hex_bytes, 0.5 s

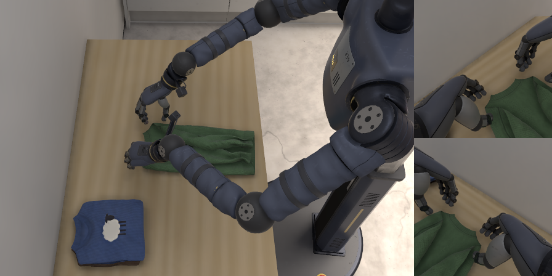R -117 1269 886, 4 97 -22, -99 1 -14, 43, tips 15 18 124, 21 76 125, 4 76 125, -12 76 122, -28 78 109. L -135 1273 741, 6 97 22, 98 -2 -20, 42, tips 15 -18 124, 21 -75 126, 4 -75 125, -13 -76 121, -27 -78 109. Base. Camera 1327, 4 84 54, 100 -4 0

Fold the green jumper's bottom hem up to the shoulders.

81684C8AE81A80A8908D180080080080080080080080080080080080080080080084B7CC8A07FB8047D78F8800800800800800800800800800800800800800800800800800800
